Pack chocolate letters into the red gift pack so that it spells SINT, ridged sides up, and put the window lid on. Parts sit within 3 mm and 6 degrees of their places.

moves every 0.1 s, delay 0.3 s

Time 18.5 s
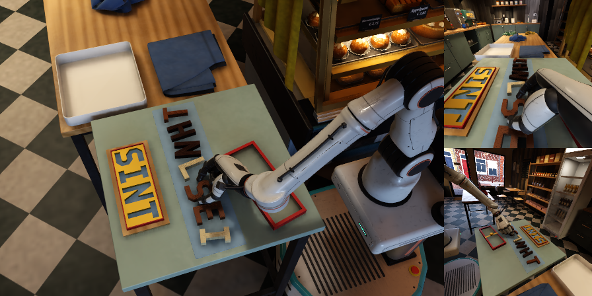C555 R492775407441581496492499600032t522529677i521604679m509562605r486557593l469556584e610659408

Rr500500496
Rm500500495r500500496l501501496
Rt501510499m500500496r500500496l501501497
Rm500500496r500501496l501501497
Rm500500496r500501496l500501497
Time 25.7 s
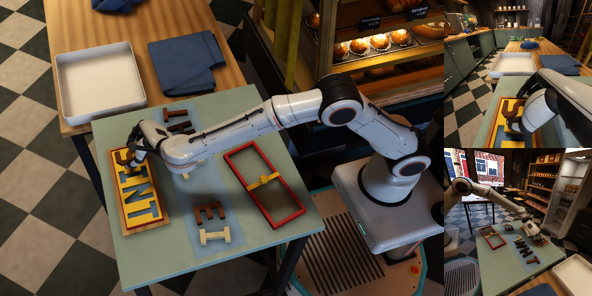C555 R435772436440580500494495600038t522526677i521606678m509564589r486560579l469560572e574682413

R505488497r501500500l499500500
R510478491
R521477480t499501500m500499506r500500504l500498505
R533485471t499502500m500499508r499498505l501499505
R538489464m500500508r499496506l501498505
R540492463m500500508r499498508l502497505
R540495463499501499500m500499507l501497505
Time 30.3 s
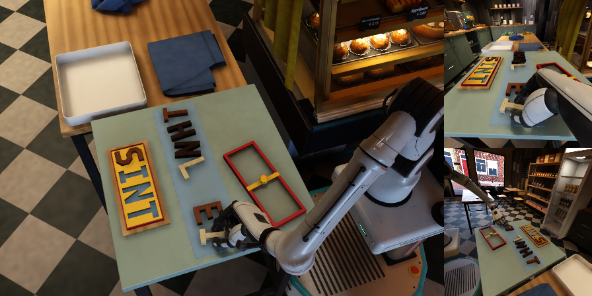C555 R504775370441580499495498600005t522548677i523585679m509562605r486557594l470556584e609663393

Rt501506498i501492497m500500496r500501497l500501497
Rt501507497i502489497r500500496l501501496
Ri501491497m500500495r500500496
Rt500509497i501491497m500500495r500500496l501501496
Rt501510497r500500496
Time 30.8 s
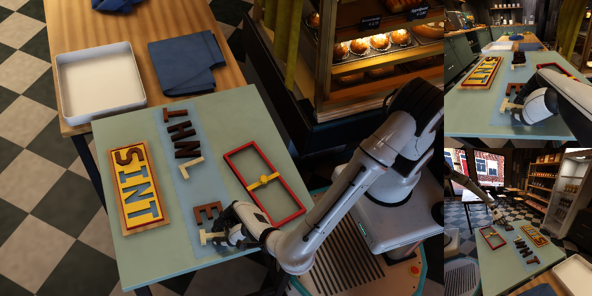C555 R504775370441580499495498600001t522550677i523582678m509562604r486557593l470556584e609663393

Rm500500496r500501496l500501497
Rm500500496r500501496l500501497
hold
Rt501509498m500500496r500501496l500501497
R500499502
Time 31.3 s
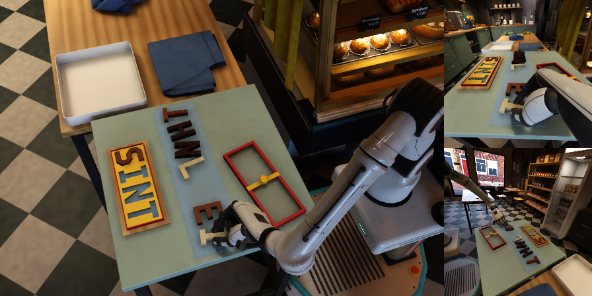C555 R504775370441580499495498600001t522550676i523581678m509562597r486557586l470557577e609663393

Rm500500496r499501497l500501497
hold
Rm500501497r499502498
hold
R501497502
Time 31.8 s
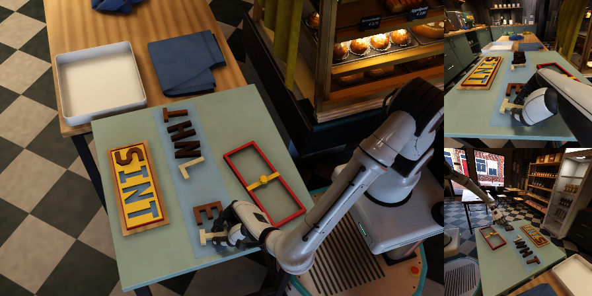C555 R504775370441580499495498600001t522550677i523581678m509563592r486559581l469559573e609663393

R500489502
R495479505500499500500
R482476515500498500500
R469480527500497499500
R460485533500497500500
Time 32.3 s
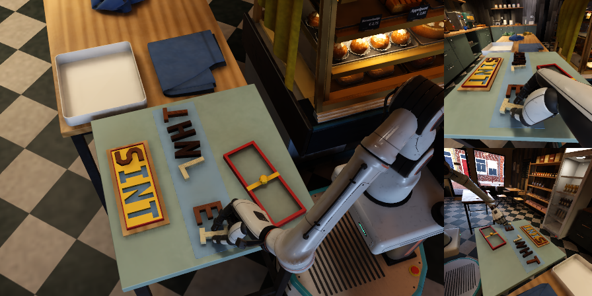C555 R504772371441580499495498600001t521550677i523581678m509564589r485560579l469560572e609663394

R459489534500496501500
R458492534500496501500
R458494535500497501500
R457495536500497501500
R457496536500496501500
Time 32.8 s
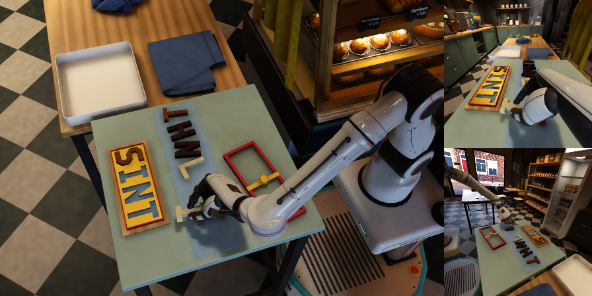C555 R485764385442581495488498599001t522550677i523581678m509564589r485560579l469560572e608661401

R457497536500496501500
R458500535500497501500
R458501534500497502500
R459503533500497502500
R465506529501497501500
